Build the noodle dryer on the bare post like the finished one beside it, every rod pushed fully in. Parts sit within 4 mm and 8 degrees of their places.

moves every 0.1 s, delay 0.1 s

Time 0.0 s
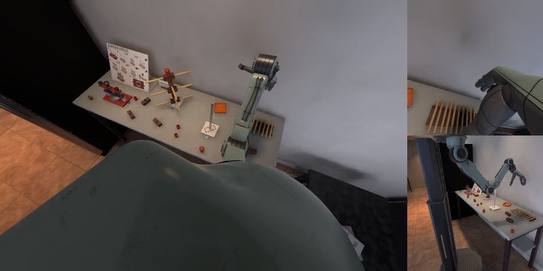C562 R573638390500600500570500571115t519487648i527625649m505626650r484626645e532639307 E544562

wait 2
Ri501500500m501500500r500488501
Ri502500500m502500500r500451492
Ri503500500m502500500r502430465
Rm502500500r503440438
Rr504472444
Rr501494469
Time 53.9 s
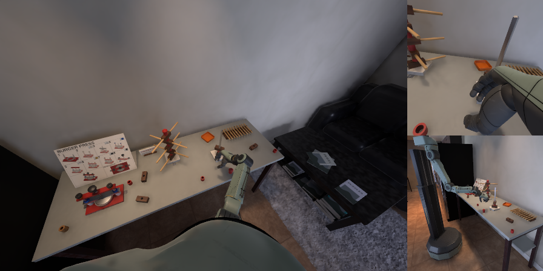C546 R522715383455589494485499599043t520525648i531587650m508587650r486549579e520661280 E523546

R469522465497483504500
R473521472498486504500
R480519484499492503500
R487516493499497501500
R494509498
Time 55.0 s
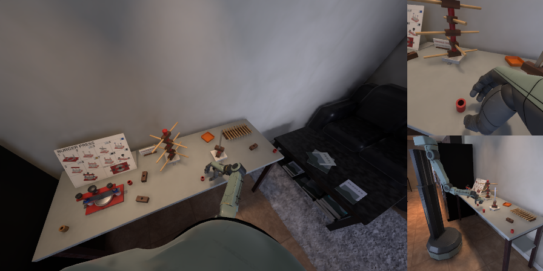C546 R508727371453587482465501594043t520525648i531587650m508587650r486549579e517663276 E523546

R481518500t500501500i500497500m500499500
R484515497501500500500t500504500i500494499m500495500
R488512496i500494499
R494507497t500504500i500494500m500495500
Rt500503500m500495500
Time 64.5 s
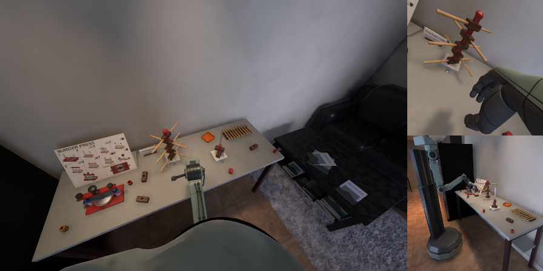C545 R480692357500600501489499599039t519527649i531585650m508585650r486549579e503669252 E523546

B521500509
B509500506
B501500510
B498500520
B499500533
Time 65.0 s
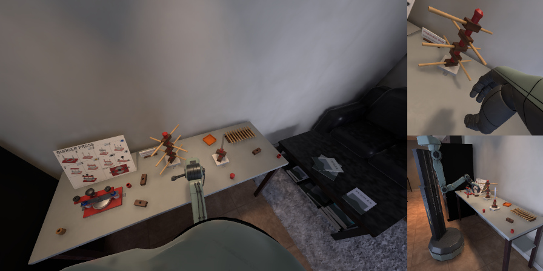C546 R480692356500600500489500599039t519527649i531585650m508585650r486549579e501669248 E523546

R500501502 B500500543
B501500551
B500500556
R498499498 B500500558
B500500556
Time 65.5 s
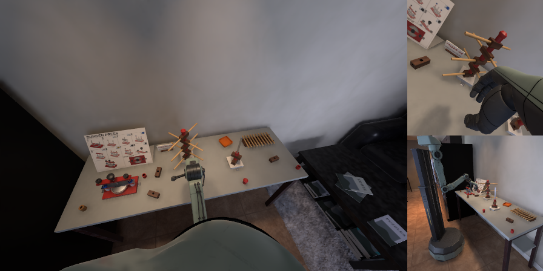C546 R479692356500600500489500599039t519527649i531585650m508585650r486549579e501669248 E523546

R500500500 B500500552
B500500544
B500500534
B500500522
R501499499 B500500509
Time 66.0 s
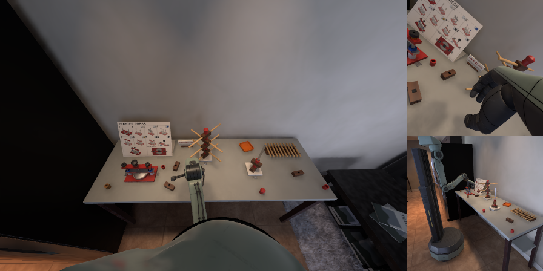C546 R479692356500600500489500599039t519527649i531585650m508585650r486549579e502669249 E523546

hold
hold
hold
hold
R500500500
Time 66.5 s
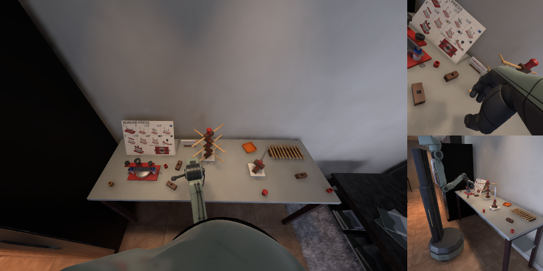C546 R480692356500600500489500599039t519527649i531585650m508585650r486549579e502669249 E523546

hold
hold
R493500504499500498500t500497500i500503500m500503500
R483501508498500495500t500493500i500506500m500507500
R470507514498499493500t500490500i500509500m500510500
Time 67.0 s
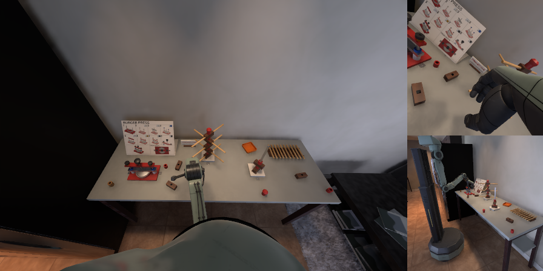C546 R479692357501600500489500599040t519527649i531586650m508585650r486549579e501669250 E523546

R459514519499498492500t500489500i500511500m500511500
R452518520500497492500t501489500i500511500m500511500
R449519519502496494500t501489500i500511500m500511500
R450522519503497497500t500488500i500511500m500511500
R455524520503500501500t500490500i500509500m500509500
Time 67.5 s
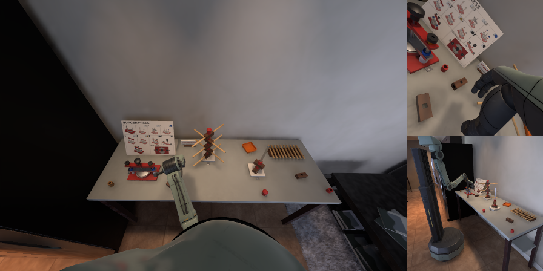C546 R457699366515599499485504599071t520511649i531602650m508602650r486549579e493666264 E523546

R468526524503503508500t500494500
R483527528503507514500
R501527531502512519500
R514525532501515523500
R524522532502517524500
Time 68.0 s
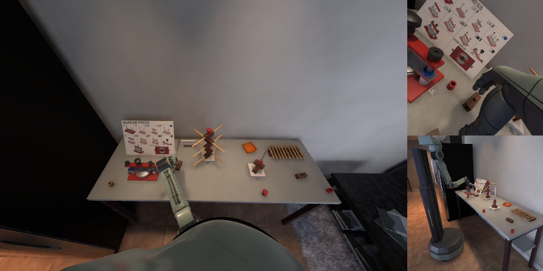C546 R443714380500600502495498600090t520502649i531610650m508611650r486549579e488663273 E523546

R528519529502518522500
R526517523502516518500
R521516518502512514500
R512516512501507509500
R504514507501504504500
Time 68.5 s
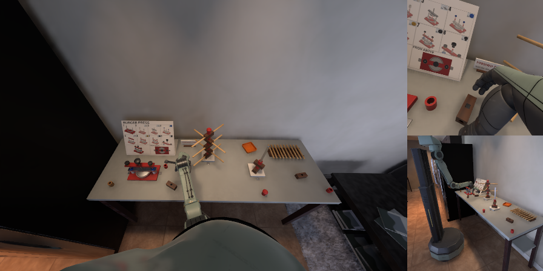C546 R454725396464593509524500597090t520502649i531610650m508611650r486549579e493662278 E523546

R501508503
R500503500
hold
hold
hold
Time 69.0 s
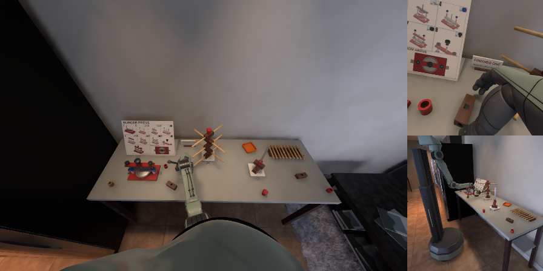C546 R454728397462592511526500596090t520502649i531610650m508611650r486549579e493662279 E523546

hold
hold
R501500500
hold
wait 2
R496509503
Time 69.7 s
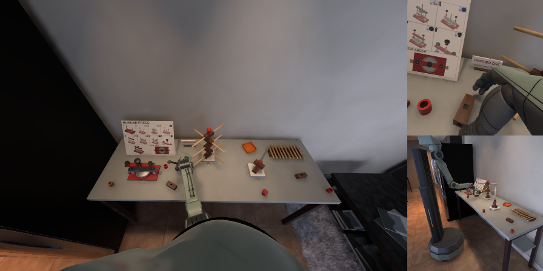C546 R454728397462592511526500596090t520502649i531610650m508611650r486549579e493662279 E523546

R492518505t500502500i500499500m500498500
R491520504t500505500i500495500m500495500
R492516503
R496509501t500505500i500495500m500495500
R499502500t500504500i500495500m500495500
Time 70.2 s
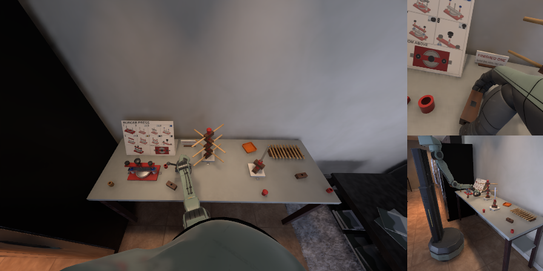C546 R450737398462592510526500596081t520506649i531606650m508606650r486549579e491660283 E523546

Rt500504500i500495500m500495500
Rt500504500i500495500m500495500
Rt500504500i500495500m500495500
Rt500499500i499500500m500495500
Rt500507500i499497500m500497499r500500499
Rt501517499i499493500m499494499r500500496
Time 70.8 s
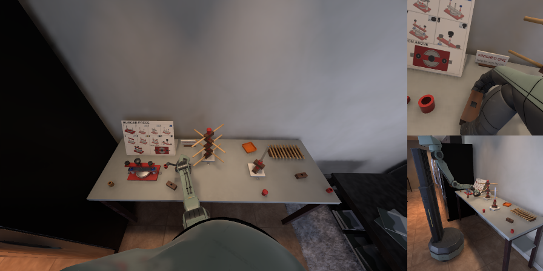C546 R450737399462592511526499596073t520508649i531600650m509600650r486549579e491660284 E523546

Rt501525498i499489499m499491498
R500500500t501522498r500500496
R500498500t501522498i499487499m500487498r500500497
R501489500500499500500r500500497
R502475501500498499500r500501497
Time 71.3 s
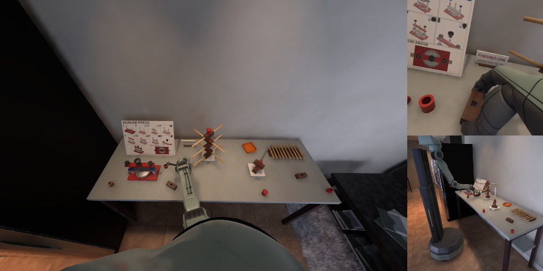C546 R450736398462592511526500596068t520513649i530600650m508600650r486549574e491660283 E523546

R501459505500497496500m500488498r500501497
R498447509501496494500
R498440510501495493500r500501497
R502438509501495492500
R508438509500497493500
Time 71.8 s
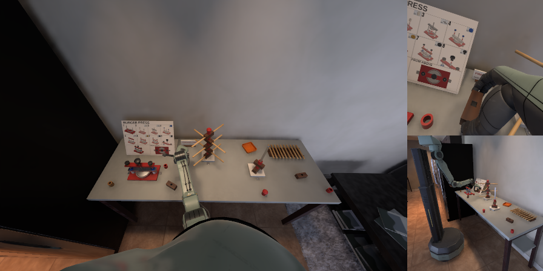C546 R451706403472595510519495598068t520513649i530600650m508599650r486550569e491660284 E523546

R514439508500498495500r500501498
R523441507500500497500
R530443506500501498500
R537448505499502499500
R542452504499503500500
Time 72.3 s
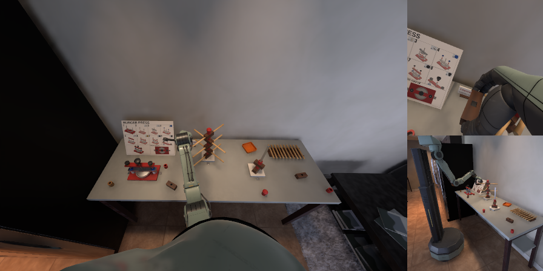C546 R465675406477597511519494598068t520513649i530599650m508599650r486551567e493656292 E523546

R547456503500504501500
R551459502500504502500
R554464500500505502500
R557467500500505502500
R559471498500505502500
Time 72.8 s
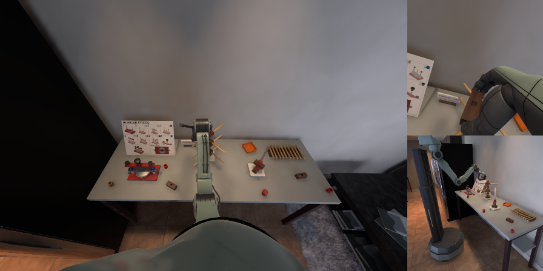C546 R493654406475596513528494596068t520513649i530600650m508599650r486551567e503652299 E523546

R560474497500506502500
R561479495500507502500
R562483495501507502500
R563487494501507502500
R563491493500507502500
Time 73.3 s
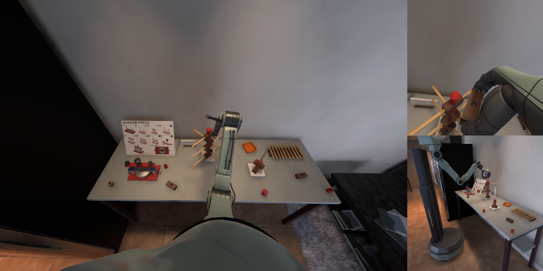C546 R523643404472595517538494592068t520513649i530600650m508599650r486551567e515650302 E523546

R563496493500508501500
R563499493500509501500
R563503491500509502500
R563506490500509502500
R562509489500510501500
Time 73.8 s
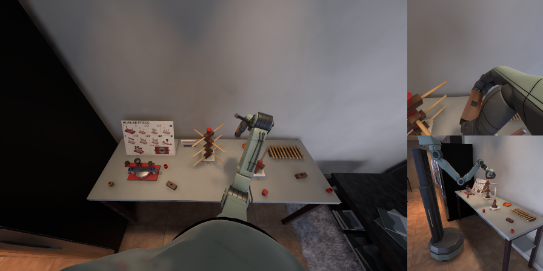C546 R558643399471593522552496585068t520513649i530600650m508599650r486551567e531647300 E523546

R562511487500510501500
R560514485500510502500
R558516483500510502500
R553516483500509501500
R545515484500508501500
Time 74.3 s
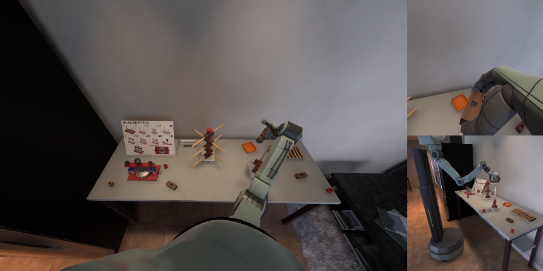C546 R591650391472592526567499574068t520513649i530600650m508599650r486551567e544645295 E523546

R530514489500506501500
R515513494
R505508497
R500502499500501499500
hold
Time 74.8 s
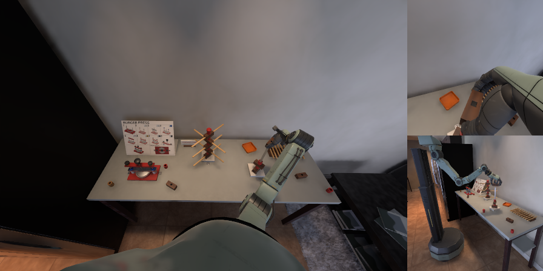C546 R603656387473592529572500569068t520513649i530600650m508599650r486551567e548645291 E523546

hold
R499505500501500498500
R499510500503501497500
R498512500502501498500
R499511500
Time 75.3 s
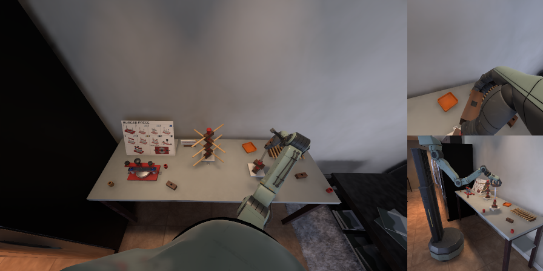C546 R603659387476592531573496568068t520513649i530600650m508599650r486551567e546647289 E523546

R500512499
R501511499
R501506500
R500502500
hold
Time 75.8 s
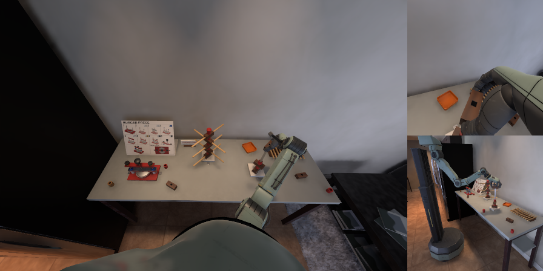C546 R603664387476592531573496568068t520513649i530600650m509599650r486551567e544649288 E523546

hold
R500512499
R500526499t500522498i500487499
R500539500
R501546500
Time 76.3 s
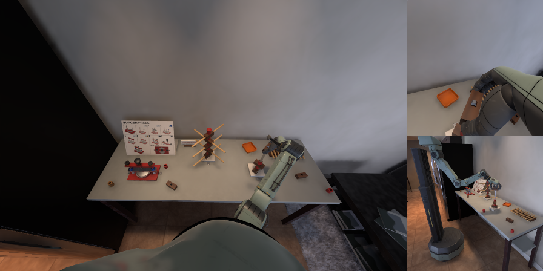C546 R603674387476592531573496569068t520513649i531599650m509599650r486551567e542651285 E523546

R500550500
R500550499t500517499i499491500m499491499
R500543499t500506500i500497500m500497500
R500533499t500499500i500501500m500501500
R500523499
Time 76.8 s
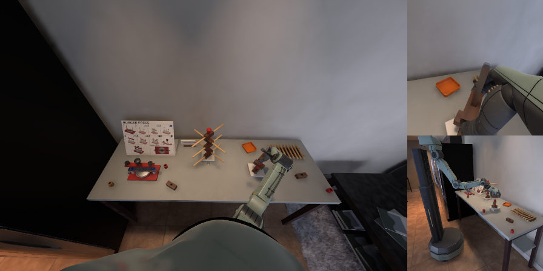C546 R603697387476592531573496569069t520512649i531600650m509600650r486551567e540653283 E523546

R501514500t500499500i500501500
R501506500m500501500
Rt500498500i500503500m500503500
Rt500494500i500506500m500507500r500499504
Rt500492500i500507500m500507500r500499506
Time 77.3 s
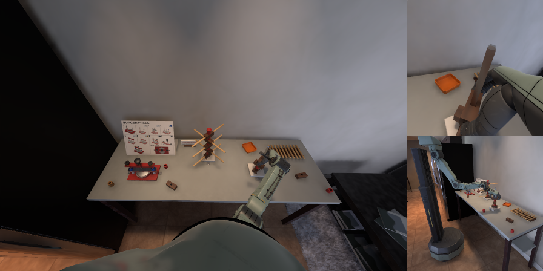C546 R603702387476592531573496568075t520509649i531603650m509603650r486551567e539654282 E523546

Rt500495500r500499508
R500499499i499502500r500499507
R504494494m499500500r500499506
R509489488501500499500r500499504
R510486484502500498500
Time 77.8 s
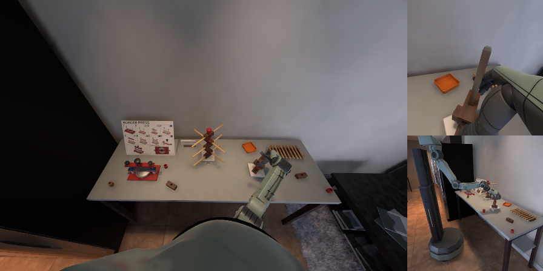C546 R605700384477592531573495568087t520503649i531609650m508609650r486549578e540654280 E523546

R507485481503501496500t500502500i500499500m500498500r500499501
R501481476505503494500t500506500i500496500m500495500
R494477471507504491500t500509500i500492500m500492500
R482475471508502490500t500511500i500490500m500490500
R470474474509500490500t500511500i500489500m500489500
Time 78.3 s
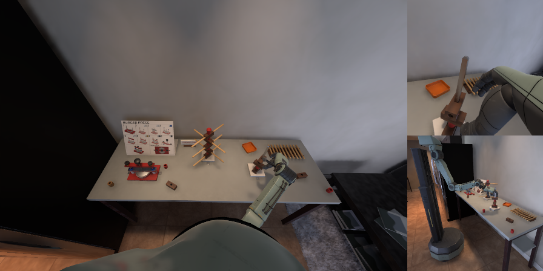C546 R605690372489591540574480564074t520510649i530603650m508603650r486548579e532661271 E523546

R457476483508497491500t500511500i500489500m500489500
R446481493506494493500t500510500i500489500m500494500
R440486502505491495500t500502500i500495500m500495500
R437492507504489496500t500502500i500496500m500496500
R437496509503488498500t500498500i500499500m500499500
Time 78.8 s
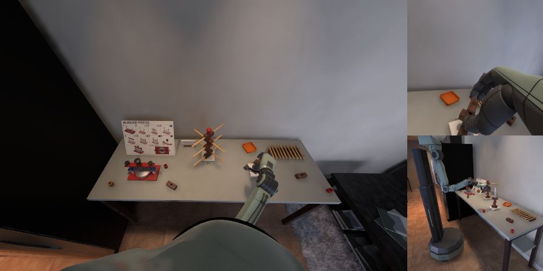C546 R579679368498586551564462567048t520522649i530589650m508590650r486548579e513668254 E523546

R437500510502488499500t500506499i500495499m500497499r500500499
R437502510501487500500t500501500i500499500m500499500r500500501
R437504510501486500500t500502500i500499500m500498500r500500501
R437507509500486501500i500502500m501500500r500500501
R437508507499486501500
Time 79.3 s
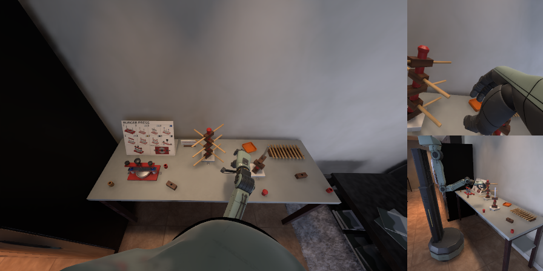C546 R544679373489585551546459579043t520524649i530586650m508587650r486548580e504669245 E523546

R438509506499485501500
R437511505499485502500
R437514503499486502500m499500500
R438516502498486502500
R439518502497485502500
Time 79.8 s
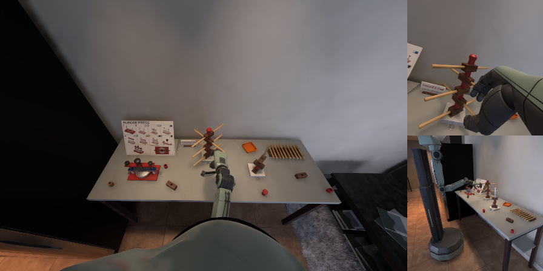C546 R510685375475586544525461589044t520525649i530587650m508587650r486548580e502669241 E523546

R440520502496485503500
R441522503496486503500
R442525505495487503500
R443528507493488503500
R445530511492488504500
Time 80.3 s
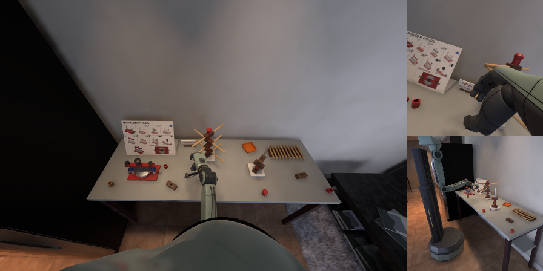C546 R477697377462588529503470595044t520525649i530587650m508587650r486548580e503669245 E523546

R448533516491490504500
R451533520490492504500
R457530523490493503500
R463527525490495503500
R467524524490497503500
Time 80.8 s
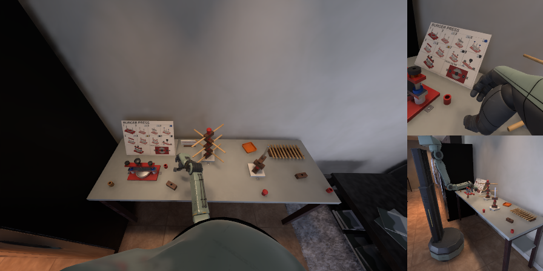C546 R451714386454589506488487598044t520525649i530587650m508587650r486548580e500667265 E523546

R469521521490498503500
R473519518492498502500
R480516512496499501500
R487513506498500500500
R493508501
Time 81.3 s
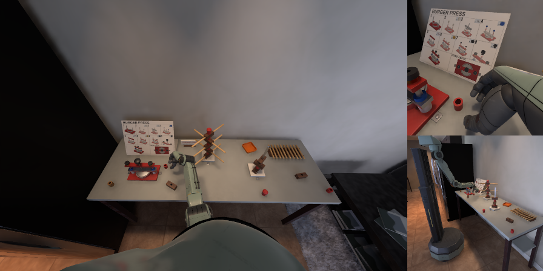C546 R438725394450587492485500599044t520525649i530587650m508587650r486548580e493659287 E523546

R498502500
hold
hold
R492507504
R483514507
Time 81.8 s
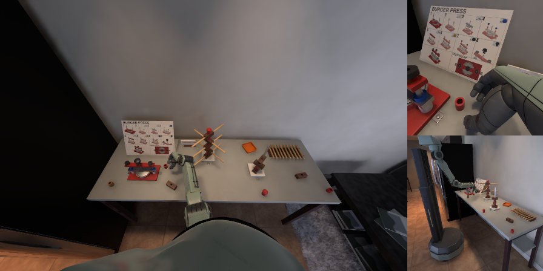C546 R436727395451587492485500599044t520525649i530587650m508587650r486548580e492658289 E523546

R478517508501500500500
R478518505t500502500i500499500m500499500
R483515501t500505500i500496500m500495500
R487512499
R493507499t500504500i500496500m500495500
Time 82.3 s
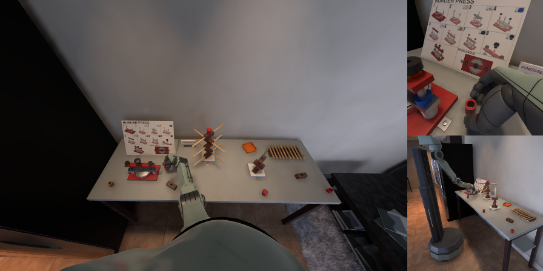C546 R426736397451587493485500599038t520528649i530585650m508585650r486548580e486651298 E523546

Rt499504500i500496500m500495500
Ri500496500m500496500
Rt500504500i500496500m500496500
Rt500504500i500496500m500496500
Rt500504500i500496500m500496500
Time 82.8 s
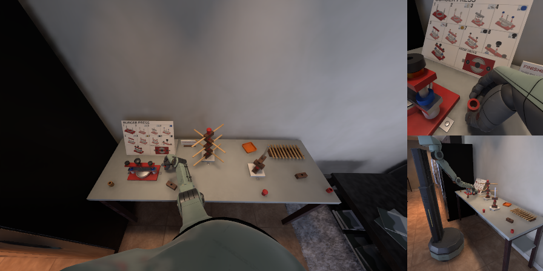C546 R424737397451587493485500599027t519533649i530579650m508578650r486548580e485650299 E523546

Rt500499500i500496500m500499500
Ri500495500m500501500
Rt500505499i500499500m500498500r500500499
Rt501512498i500499499m500496499r500500497
R501499499t502516496i499498498m500494498r500500496
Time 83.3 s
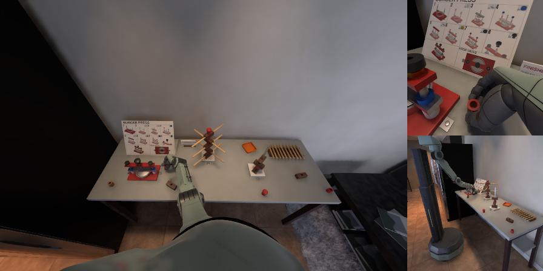C546 R424737397451587493485499599024t519534649i531575650m508577650r486548580e485650299 E523546

R504494499t501513497i499495499m500494498
R508488499t501509498i499494499m500493498r500500496
R515485493502499499500t500507498i499495499m500494498
R521486485504498497500r500500497
R525486479504498497500t501509498r500501497
